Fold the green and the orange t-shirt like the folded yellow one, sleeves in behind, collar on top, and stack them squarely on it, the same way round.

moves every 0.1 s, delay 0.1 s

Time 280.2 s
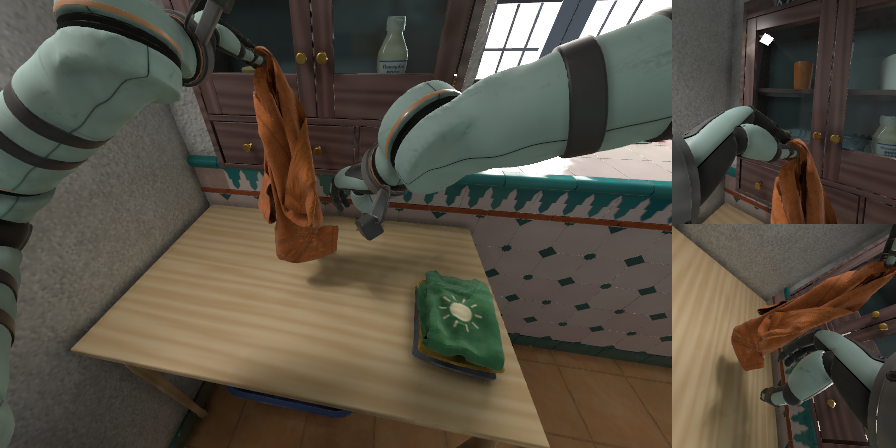C540 R506561329511596526434487574045t513510605i518568605m503568605e580495270 L470510360554543572556546431000t514465605i518455606m503462605e397542300 E510533

R494498496508493491500 L504499500503493498500
R494498497508494491500 L505499500503493498500
R494498497508494491500 L505499500503493498500
R493499497508493491500 L504499500503494498500
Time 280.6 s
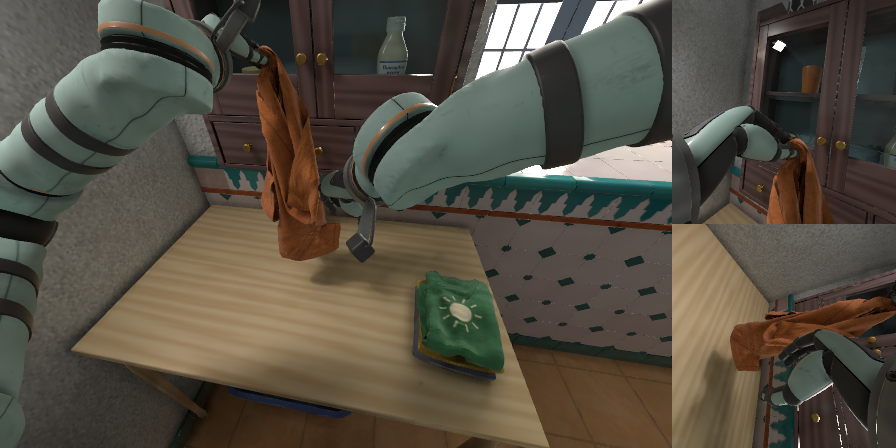C540 R503560329521590539425489566045t513510605i518568605m503568605e574493269 L471510361547538580564547439000t514465605i518455606m503462605e401542304 E510533

R493499497508494491500 L504498499503494498500
R494498498507494492500 L504498499503494498500
R494498498507494492500 L504498499502494498500
R494499498507495492500 L504499500502494498500e515509509
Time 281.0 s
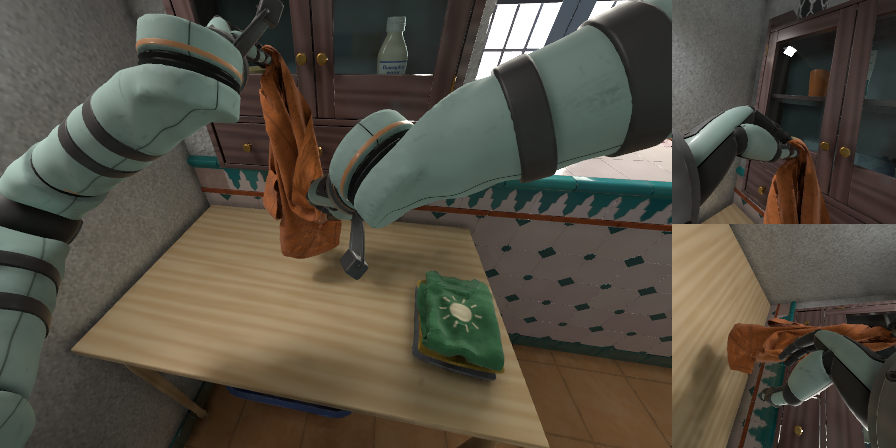C540 R500560329528581551418492557045t513510605i518568605m503568605e569492269 L472510362541533585571547448000t514465605i518455606m503462605e406544307 E510533

R494499498506495493500 L504499500503495499500e515513509
R494499498505495493500 L503499500503495499500e516512508
R495499498506495493500 L503498499502495498500
R495499499506496494500 L503498499502496498500e515510506
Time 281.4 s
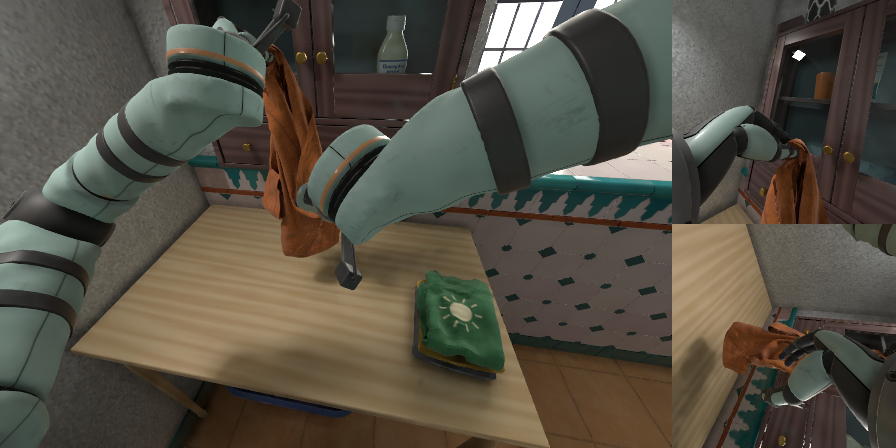C540 R497560329533573560414497550045t513510605i518568605m503568605e565491269 L473510363535529589576547455000t514465605i518455606m503462605e412548310 E510533

R496499498505496495500 L503499499502496499500
R498499498
R500499499501499499500
hold
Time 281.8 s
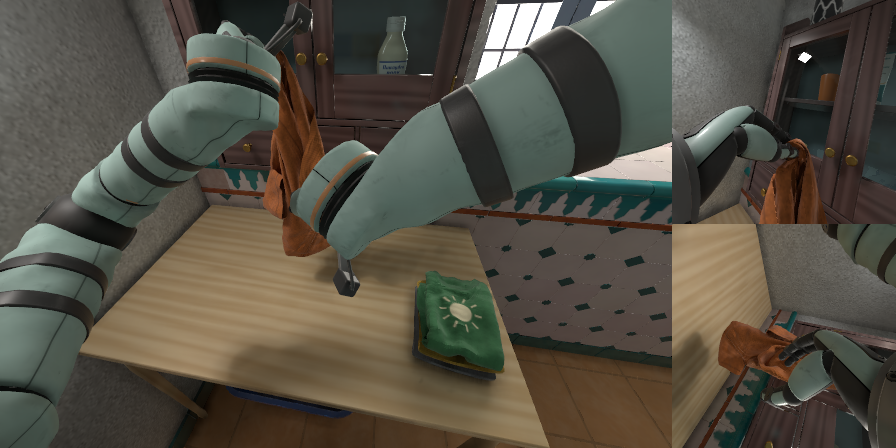C540 R496560329534567566411500546045t513510605i518568605m503568605e562491270 L473510363531527591578547459000t514465605i518455606m503462605e417551312 E510533

hold
hold
hold
hold
hold
